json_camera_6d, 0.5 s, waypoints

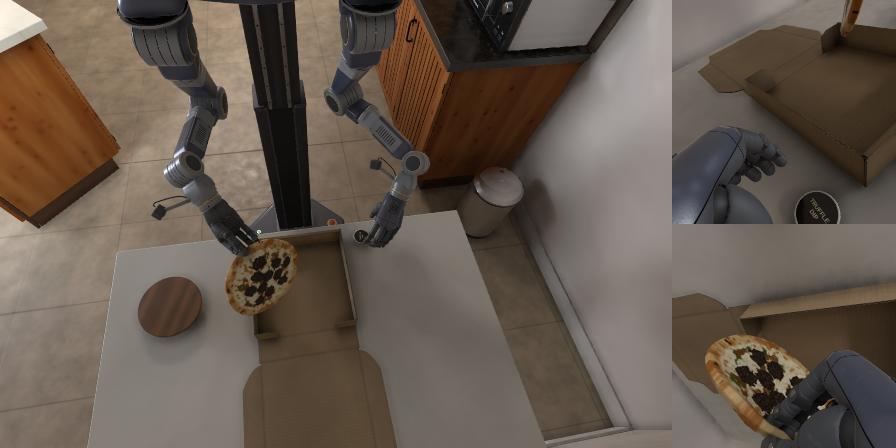R -216 70 856, 71 62 -33, -4 50 87, 4, tips 16 32 125, 21 50 126, 4 51 125, -13 47 122, -28 49 109. L 105 12 1099, -38 43 82, 19 -83 53, 81, tips 15 1 125, 21 -95 125, 4 -95 125, -12 -96 122, -28 -96 107. Base. Camera 1829, 3 -50 -87
{"right": {"position": [-0.216, 0.070, 0.856], "rotation": [-0.704, 0.603, -0.375, -0.037, 0.496, 0.867], "gripper": 0.004, "thumb": [0.016, 0.032, 0.125], "index": [0.021, 0.050, 0.126], "middle": [0.004, 0.051, 0.125], "ring": [-0.013, 0.047, 0.122], "little": [-0.028, 0.049, 0.109]}, "left": {"position": [0.105, 0.012, 1.099], "rotation": [-0.905, -0.354, -0.237, 0.187, -0.829, 0.526], "gripper": 0.081, "thumb": [0.015, 0.001, 0.125], "index": [0.021, -0.095, 0.125], "middle": [0.004, -0.095, 0.125], "ring": [-0.012, -0.096, 0.122], "little": [-0.028, -0.096, 0.107]}, "base": [0.000, 0.000, 0.000]}

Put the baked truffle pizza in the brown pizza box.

{"right": {"position": [-0.114, 0.072, 0.869], "rotation": [-0.550, 0.718, -0.427, -0.030, 0.494, 0.869], "gripper": 0.000, "thumb": [0.017, 0.051, 0.119], "index": [0.020, 0.040, 0.122], "middle": [0.004, 0.047, 0.123], "ring": [-0.013, 0.048, 0.121], "little": [-0.028, 0.050, 0.109]}, "left": {"position": [0.105, 0.012, 1.099], "rotation": [-0.905, -0.354, -0.237, 0.187, -0.829, 0.527], "gripper": 0.081, "thumb": [0.015, 0.001, 0.125], "index": [0.021, -0.095, 0.125], "middle": [0.004, -0.096, 0.125], "ring": [-0.013, -0.096, 0.122], "little": [-0.028, -0.096, 0.107]}, "base": [0.000, 0.000, 0.000]}
